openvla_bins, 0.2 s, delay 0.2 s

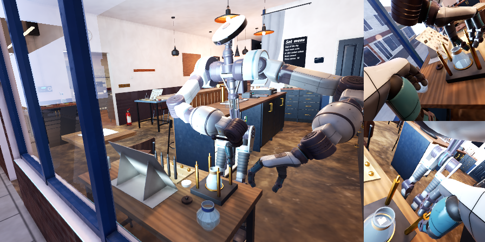R 261 223 1024, 6 96 26, 26 -27 93, 5, tips 21 44 153, 34 71 155, 8 69 154. L 338 261 786, -20 94 27, 96 25 -14, 68, tips 21 -14 153, 34 -102 155, 9 -102 154. Base. Camera 1338, -6 -97 -22

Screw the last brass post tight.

127 128 128 134 215 148 0 128 129 127 128 128 128 128 127 128 128 128 128 128 128 128 146 128 128 128 128 128 128 128 128 128 128 128 128
